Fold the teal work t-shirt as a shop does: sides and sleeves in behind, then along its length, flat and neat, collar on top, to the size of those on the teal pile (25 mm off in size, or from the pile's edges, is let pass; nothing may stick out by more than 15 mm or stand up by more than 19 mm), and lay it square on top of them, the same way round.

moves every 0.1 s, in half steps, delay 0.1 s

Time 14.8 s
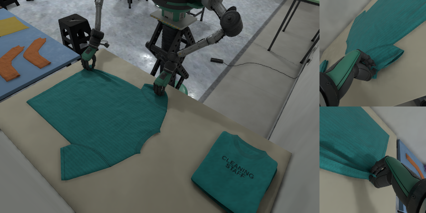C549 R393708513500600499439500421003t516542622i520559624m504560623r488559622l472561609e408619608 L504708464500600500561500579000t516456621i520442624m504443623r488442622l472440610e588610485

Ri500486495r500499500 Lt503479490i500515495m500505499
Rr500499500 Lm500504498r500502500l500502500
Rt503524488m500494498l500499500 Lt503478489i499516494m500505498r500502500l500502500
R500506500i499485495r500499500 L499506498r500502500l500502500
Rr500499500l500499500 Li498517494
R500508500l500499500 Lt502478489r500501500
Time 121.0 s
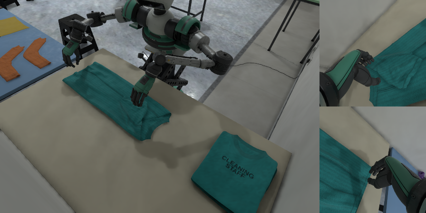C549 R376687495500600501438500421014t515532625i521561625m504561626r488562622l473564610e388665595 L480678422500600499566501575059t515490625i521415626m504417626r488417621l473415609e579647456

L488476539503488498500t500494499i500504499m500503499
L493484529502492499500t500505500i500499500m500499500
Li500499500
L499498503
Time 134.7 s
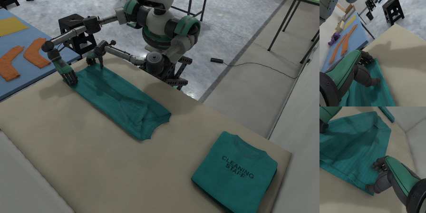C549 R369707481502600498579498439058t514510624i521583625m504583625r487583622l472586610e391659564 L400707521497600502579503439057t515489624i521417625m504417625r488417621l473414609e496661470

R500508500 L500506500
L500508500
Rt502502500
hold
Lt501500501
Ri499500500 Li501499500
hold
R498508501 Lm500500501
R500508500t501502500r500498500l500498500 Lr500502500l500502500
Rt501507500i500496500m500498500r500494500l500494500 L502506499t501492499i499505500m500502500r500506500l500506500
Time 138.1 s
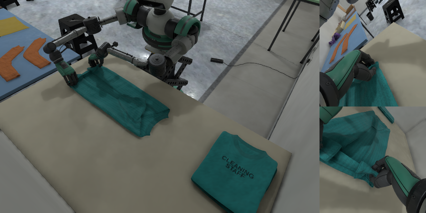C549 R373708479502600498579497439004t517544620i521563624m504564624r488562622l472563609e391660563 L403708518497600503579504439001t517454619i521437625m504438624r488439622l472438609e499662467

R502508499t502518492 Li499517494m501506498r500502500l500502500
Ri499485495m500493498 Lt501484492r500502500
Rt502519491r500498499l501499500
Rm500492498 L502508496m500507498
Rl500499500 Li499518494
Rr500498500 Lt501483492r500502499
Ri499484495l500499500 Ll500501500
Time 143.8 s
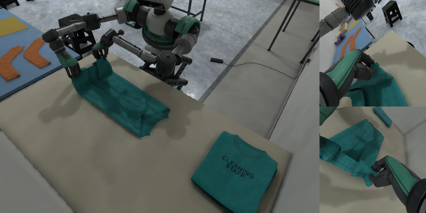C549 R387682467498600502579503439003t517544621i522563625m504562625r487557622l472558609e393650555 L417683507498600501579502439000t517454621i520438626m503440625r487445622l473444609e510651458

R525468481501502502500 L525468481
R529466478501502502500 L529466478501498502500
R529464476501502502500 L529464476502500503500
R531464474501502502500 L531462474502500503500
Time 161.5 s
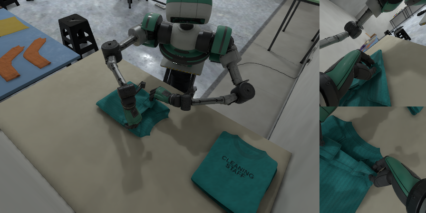C549 R468699402458585531567552448003t517543622i522562625m504561625r487556622l472558609e439650474 L499699441458585532567553448000t517453621i520437626m504440625r487445622l472445609e613678435

R503498498498500497500t499496500i499500499m500505499r500509500l499510501 L503498498498500497500t499508501i500501498m500495499r500492500l498488501
R503498498497500495500t498478502i499511500m500513500r501513500l500516500 L503498498497500495500t498525504i501489499m500487500r500481500l499482501
R503498501497500495500t498474502i499514500m500514500r501516500l499515500 L503498498495500496500t498529503i500486499m500486500r500485499l501482499
R503498501497502495500t498476502i500514501r500512500l501511499 L502496499495500496500t499524502i500486500
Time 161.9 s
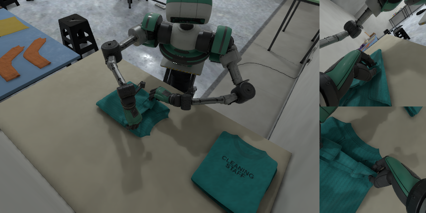C549 R469699402460587530569550447012t517538622i521564625m504566625r487564622l472567610e439650475 L500699440460586531569550447010t516461622i521437625m504435624r487437622l471434610e613677435

R503498498497502495500t499490501i500506500 L503496498496500493500t500510500i500494500r500494500l501494499
R503496498497500495500t500498500i500501500 L505498497496500493500e502484492
R503496498496500493500e493496504 L503498498497500495500i500501500
R503498498496500493500 L503496498497500495500
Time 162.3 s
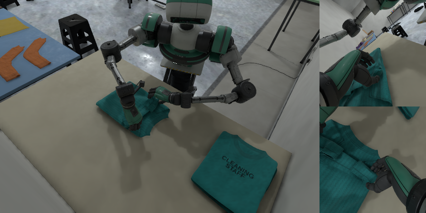C549 R469698401464589528570546445045t515517624i521577625m504576625r487576622l473578609e438651476 L501699440464589528570546446044t515483624i521424625m504425625r487425622l472422609e613674434

R503496498497500495500 L503494498494500494500
R503498498497500495500 L504498499494500494500
R503498498497500495500 L503498498497500495500
R503498498497500495500 L503498498498500497500
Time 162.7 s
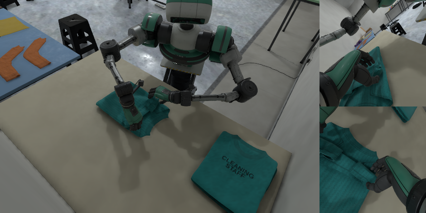C549 R470698400467591526572541444044t515517624i521576625m504576625r487576622l473578609e437650477 L502698439468591525572541444043t515483624i521425625m504424625r487424622l472422609e613672433

L502498499498500497500
R502498499498500497500 L503498501498500497500
hold
hold
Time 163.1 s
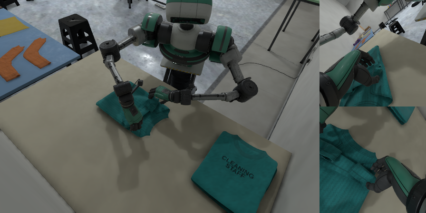C549 R471698400470592524573538443044t515517624i521576625m504576625r487576622l473578609e436651477 L502698439470592524573538444043t515483624i521425625m504424625r487424622l472422609e612671432

hold
R498492504495500496500 L497494502495500496500
R496486505493500493500 L493488504492500491500
R493484507491500489500 L493484507491500489500
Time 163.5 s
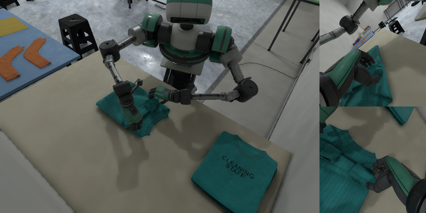C549 R471697400471593523574536443044t515517624i521576625m504576625r487576622l473578609e435651478 L502698439471593522574536443043t515483624i521425625m504424625r487424622l472422609e612670432

R493486507491500489500t500503500i500497500m500497500r500497500l500497500 L493486507492500488500t500497500i500502500m500502500r500503500l500503500
R493488507492500488500t500508500i500492500m500492500r500491500l500492500 L491488508492500488500t500492500i500507500m500508500r500509500l500509500
R493490507493500490500t500512500i500488500m500488500r500488500l500488500 L490488507492500491500t500488500i500511500m500511500r500513500l500512500
R491492508492500491500t500511500i500488500m500488500r500488500l500489500 L488490508492500491500t500489500i500511500m500511500r500511500l500511500
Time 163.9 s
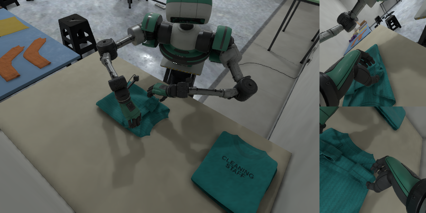C549 R470694401479596516576527441038t515520624i521573625m504573625r487573622l473575609e431652483 L501695440479596516576526441038t515480624i521427625m504427625r487427622l472425609e608665429

R491492508492500491500t500508500i500494500m500495500r500494500l500495500 L489492509493500490500t500491500i500504500m500504500l500505500
R491496511493500490500t500502500i500496500m500496500r500497500l500497500 L488494511492500491500t500498500i500504500m500504500l501503500
R491498511494500492500t500502500 L486496512493500493500t500498500
R487498513494500492500i500497499 L484498513494500492500i500502500m500501500
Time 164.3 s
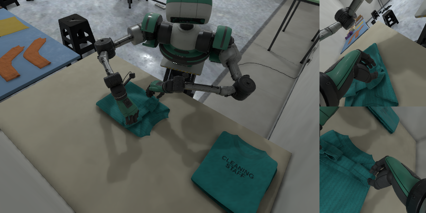C549 R468693403486598511578518440017t515531624i521562626m504563625r487562622l472565609e427653488 L499693441486598511578517440017t515469624i521436625m504436625r487438622l472435609e604662427

R484500516494500492500t501508498i500494498m500497499 L483502514494500492500t501489497i500506498m500503499
R482502519494500492500t499500500i500499500m500499500 L480502516493500493500t500499500i501500500m500500501
R482502519493500493500t500500501i500502501m500501500 L478502517493500493500t500493498i500503499m500502499e469482494
R480506521493500493500m500501500 L476502518494500492500t499505502i500498502m500500501e467480493
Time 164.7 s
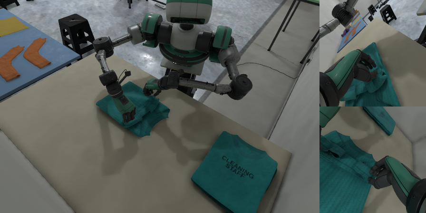C549 R465693406492599506578510439008t516535623i521558624m504560625r487562622l472564609e423655494 L495694444492600506579510439008t516463623i521441624m504439625r487438622l473436609e598659426

R480504521494500492500m500501500 L476504518496500493500t500499500i499500500m500501499
R480506521496500493500 L478506517494500494500t500494498i500503499m500502499
R481504518497498495500 L478504517494500494500t500503501i500499500m500499500
R482506517497500495500 L481504515m500499501
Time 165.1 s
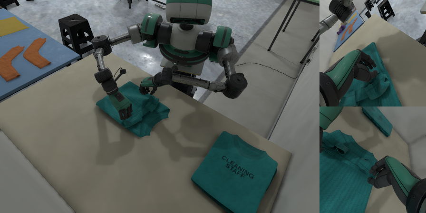C549 R461694410497600502579503439013t515533625i521561626m504561625r487562622l472564609e419657501 L490695448498600502579503439007t515463623i521441625m504440624r487438622l473436609e591656425

R486508514498500497500 L484508513498500497500
R489510512 L488510511
R493512507 L491512508
R493516504 L493516504
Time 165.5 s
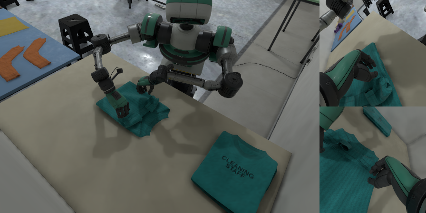C549 R458696413500600500579500439013t515533625i521561626m504561625r487562622l472564609e418658506 L486696450501600500579499439013t515467625i521439625m504439625r487438622l473436609e586656425

R493522504e497496509 L495520503
R493522504e498500508 L496522505
R497518502e499504506 L498518504
R501512502 L498512501
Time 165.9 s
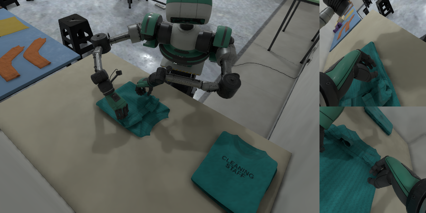C549 R456700414500600500579500439013t515533625i521561626m504561625r487562622l472564609e417658507 L485701451500600500579500439013t515468625i521439625m504439625r487438622l473436609e585657426

R501506502 L500506500
R505500497 L505502497
R508500494 L508500494
R513500491 L512498492
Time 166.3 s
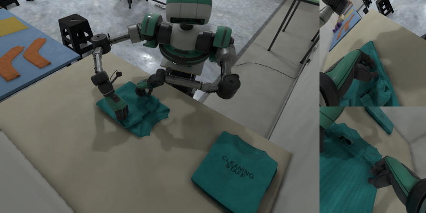C549 R456702414500600500579500439013t515533625i521561626m504561625r487562622l472564609e417659507 L485703451500600500579500439013t515468625i521439625m504439625r487438622l473436609e585658426

R516500487 L515498490
R517500486 L519500485
R519498485 L520500484
R520498484 L520500484
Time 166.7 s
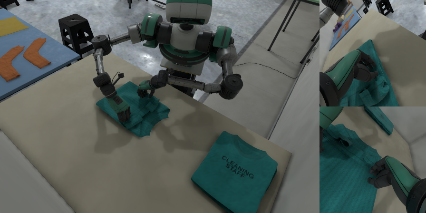C549 R460703411500600500579500439013t515533625i521561626m504561625r487562622l472564609e419659504 L488703449500600500579500439013t515468625i521439625m504439625r487438622l473436609e588659426

R522498483 L520500484
R524500482 L522500483e523494499
R524500482 L522500483
R523500484 L522500483
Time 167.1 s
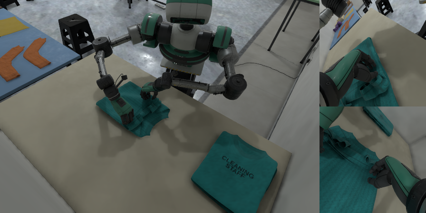C549 R464702408500600500579501439013t515533625i521561626m504561625r487562622l472564609e421660500 L493703445500600500579500439013t515467625i521439625m504439625r487438622l473436609e593659425

R522498486 L523498484
R519500485 L522498486
R517500486 L517500486
R516500487 L516502487
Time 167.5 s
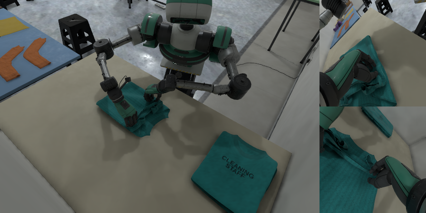C549 R469702404500600500579500439013t515533625i521561626m504561625r487562622l472564609e423660496 L498702442500600500579500439013t515468625i521439625m504439625r487438622l473436609e598659426

R515500490 L516500487
R515502490 L516500487
R514500488 L514500488
R512500489 L513500491
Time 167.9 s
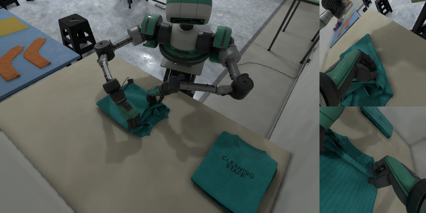C549 R472703402500600500579500439013t515533625i521561626m504561625r487562622l472564609e425661493 L501703439500600500579500439014t515468625i521439625m504439625r487438622l473436609e601659426

R513500491 L514500488
R513500491 L514500488
R513500491 L512500489
R511500491 L512500492
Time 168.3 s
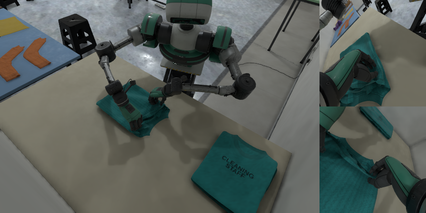C549 R475703399500600500579500439013t515533625i521561626m504561625r487562622l472564609e427661490 L504703436500600500579500439013t515468625i521439625m504439625r487438622l473436609e604659427

R512500492 L511500491
R512500492 L512500489
R511500491e506494491 L512500489
R509500492 L511500491
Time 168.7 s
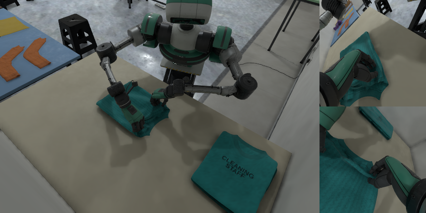C549 R478703397500600500579500439013t515533625i521561626m504561625r487562622l472564609e428661488 L507703434500600500579500439013t515468625i521439625m504439625r487438622l473436609e606659427

R510498493 L509500492
R511500495 L510502493
R510500493 L512500492
R507502493 L510500493
